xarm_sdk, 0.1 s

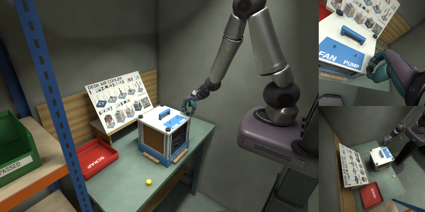R 449 -15 256, 0 2 -100, 98 -19 0, 19, tips 15 29 124, 24 64 124, 6 63 125, -10 43 56, -22 42 51. Base. Camera 47 757 735, 56 -69 -46, -78 -63 1
arm.set_servo_cartesian([449.5, -14.7, 256.0, 179.9, -1.1, 78.9])
arm.set_gripper_position(170)
arm.move_thumb(14.7, 29.1, 124.1)
arm.move_index(23.6, 63.7, 124.5)
arm.move_middle(5.6, 62.8, 125.1)
arm.move_ring(-10.3, 42.6, 55.6)
arm.move_little(-22.0, 42.1, 51.1)
base.move(0.0, 0.0, 0.0)

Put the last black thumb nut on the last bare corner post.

arm.set_servo_cartesian([449.5, -14.5, 255.5, 180.0, -0.8, 63.8])
arm.set_gripper_position(42)
arm.move_thumb(16.8, 45.7, 119.2)
arm.move_index(22.5, 56.4, 122.2)
arm.move_middle(5.5, 54.2, 122.1)
arm.move_ring(-10.4, 42.9, 55.2)
arm.move_little(-21.4, 41.2, 51.7)
base.move(-0.1, 0.0, 0.0)
